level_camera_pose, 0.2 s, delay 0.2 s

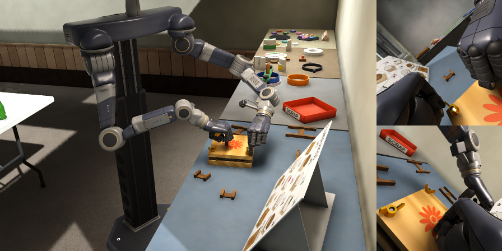R 117 738 1341, 26 97 2, 96 -26 5, 0, tips 21 44 80, 16 52 126, 6 44 75, -10 40 66, -22 38 60. L 212 724 1255, -15 94 -31, 43 34 84, 0, tips 21 -44 80, 17 -49 125, 6 -44 74, -10 -40 67, -22 -39 60. Base. Camera 1658, -2 44 90, 100 5 0
R529685585526597502596474505000t500500500i500500500m500500500r500500500l500500500 L553681564485594469543534584000t500500500i500500500m500500500r500500500l500500500 B500500500

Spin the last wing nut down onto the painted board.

R530688585524597501597476505000i493512502 Lt501500500i500502500m500501500
